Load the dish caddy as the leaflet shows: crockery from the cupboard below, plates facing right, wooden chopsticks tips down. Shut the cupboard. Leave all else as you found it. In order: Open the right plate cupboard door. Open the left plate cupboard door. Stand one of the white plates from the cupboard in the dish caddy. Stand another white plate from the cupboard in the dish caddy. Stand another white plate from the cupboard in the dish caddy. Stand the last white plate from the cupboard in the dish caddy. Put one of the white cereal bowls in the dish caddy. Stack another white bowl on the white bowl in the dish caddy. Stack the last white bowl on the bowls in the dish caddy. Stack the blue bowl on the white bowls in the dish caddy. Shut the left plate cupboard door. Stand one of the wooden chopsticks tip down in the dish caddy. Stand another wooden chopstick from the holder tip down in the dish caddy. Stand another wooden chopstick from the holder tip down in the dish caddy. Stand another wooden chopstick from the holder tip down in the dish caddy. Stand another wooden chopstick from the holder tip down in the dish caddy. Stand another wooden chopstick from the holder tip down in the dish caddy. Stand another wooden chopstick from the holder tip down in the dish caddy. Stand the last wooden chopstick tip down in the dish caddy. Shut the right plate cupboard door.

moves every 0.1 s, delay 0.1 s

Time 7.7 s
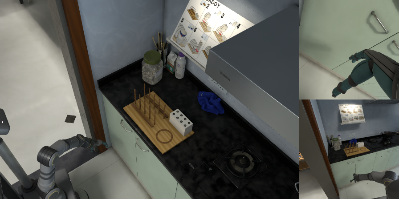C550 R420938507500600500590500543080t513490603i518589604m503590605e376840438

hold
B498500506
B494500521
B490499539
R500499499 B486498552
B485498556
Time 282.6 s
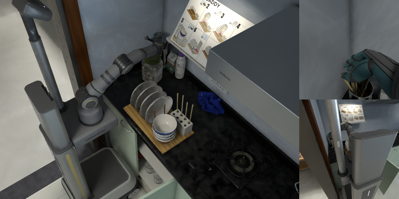C550 R511817646455561566568475569013t512527605i520552606m505552605e469775537

R496516508
R498509504
hold
hold
Rt500504500i500495500m500497500
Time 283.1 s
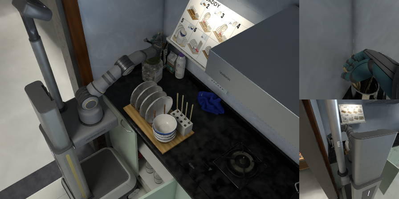C550 R509824649455561566568475569013t512527605i520552606m505552605e471779540

Rt500506500i500493500m500495500
Ri500493499m500495500
Rt500505500i499493499m500495500
R499498500t500501500
R496488500t501504498i499498499m500499499
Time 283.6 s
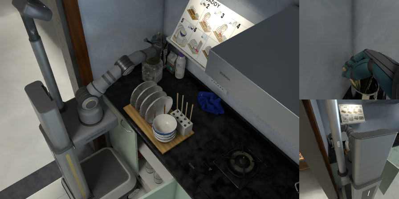C550 R509824649455561566568475569003t512531605i521545606m505547606e471779540

R492476501500501501500t501504498
R490461500502502503500
R491450498504504505500
R493442497505506507500
R495438496506507509500
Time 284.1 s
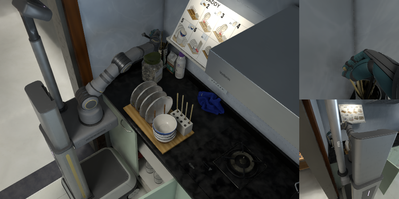C550 R506811650455557568571476567002t513532604i520546605m505548605e467773538

R498438495506507510500
R502438494506507510500
R506440490506507510500
R507441485505507509500
R505444477505507509500
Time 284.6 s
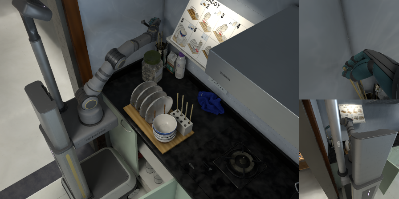C550 R506788648455546576579481558002t513532604i520546605m505548605e460762534

R500446469504507509500
R496448464504507509500
R494451465504506508500
R496465475503505506500
R498482487
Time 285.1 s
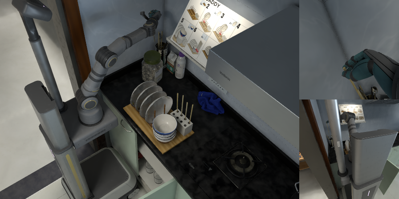C550 R506763635459535584587489547002t513532604i520546605m505548605e451752526

hold
hold
hold
hold
R502499477497499503500
R503498455495499505500
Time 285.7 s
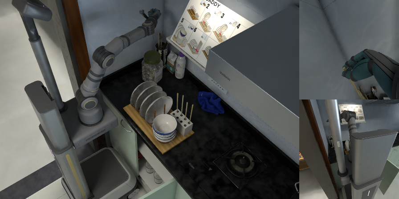C550 R505760633459533585588490546002t513532604i520546605m505548605e448750523

R506497436494500506500
R507497432494501505500
R510498432495503504500
R513498432496505502500
R515499433497506501500
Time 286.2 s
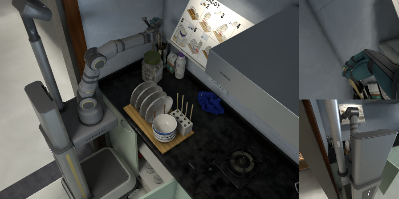C550 R508759611458536583589499545002t513532604i520546605m506548605e440745515

R518501433497507500500t499503499i500499500
R520503434498509500500
R523505435499510501500
R525505436500511501500
R528505437500512501500
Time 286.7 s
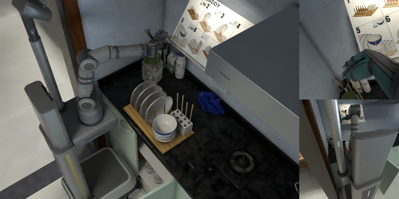C550 R516760580469538587594501533002t512532604i520546606m506548605e431743510

R529505438500513500500
R530505439500513500500
R529506439500514499500
R527506439500514499500
R522507437499515499500
